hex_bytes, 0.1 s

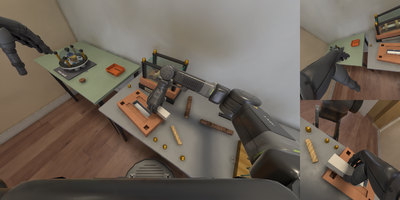R 46 512 341, 6 99 12, -63 12 -77, 33, tips 16 18 124, 21 67 126, 4 66 125, -13 64 122, -28 62 109. L -358 179 302, 0 100 0, 0 0 -100, 96, tips 15 12 123, 21 -106 124, 4 -106 125, -13 -107 122, -28 -104 102. Base. Head 0 51. Camera 650, 0 79 62, 100 0 0

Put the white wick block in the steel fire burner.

6DE84D8138187F7816CFA800800800800800800800800800800800800800800800800800800800800800000800800800800800800800800800800800800800800800800800800800800
